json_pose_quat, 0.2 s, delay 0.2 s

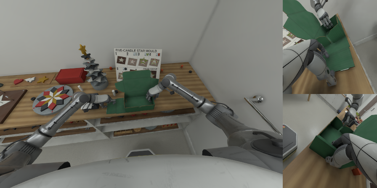R 549 -131 28, 0 0 -100, -11 99 0, 3, tips 18 46 133, 26 66 134, 8 66 134, -11 65 131. L 533 221 10, 6 -19 -98, -31 93 -20, 31, tips 14 -17 122, 16 -83 124, 6 -47 80, -11 -44 72. Base. Head -4 53. Camera 128 -5 692, 59 -5 -80, -8 -100 0
{"right": {"position": [0.549, -0.131, 0.028], "rotation": [0.000, 0.055, -0.999, 0.001], "gripper": 0.003, "thumb": [0.018, 0.046, 0.133], "index": [0.026, 0.066, 0.134], "middle": [0.008, 0.066, 0.134], "ring": [-0.011, 0.065, 0.131]}, "left": {"position": [0.533, 0.221, 0.010], "rotation": [0.017, -0.158, 0.982, -0.102], "gripper": 0.031, "thumb": [0.014, -0.017, 0.122], "index": [0.016, -0.083, 0.124], "middle": [0.006, -0.047, 0.080], "ring": [-0.011, -0.044, 0.072]}, "base": [0.000, 0.000, 0.000], "head": [-0.076, 0.932]}

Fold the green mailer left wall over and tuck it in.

{"right": {"position": [0.549, -0.130, 0.028], "rotation": [0.000, 0.054, -0.999, 0.000], "gripper": 0.000, "thumb": [0.011, 0.074, 0.119], "index": [0.023, 0.051, 0.129], "middle": [0.006, 0.056, 0.129], "ring": [-0.010, 0.060, 0.129]}, "left": {"position": [0.534, 0.214, 0.031], "gripper": 0.019, "thumb": [0.015, -0.019, 0.122], "index": [0.017, -0.082, 0.123], "middle": [0.006, -0.046, 0.080], "ring": [-0.011, -0.043, 0.071]}, "head": [-0.074, 0.931]}
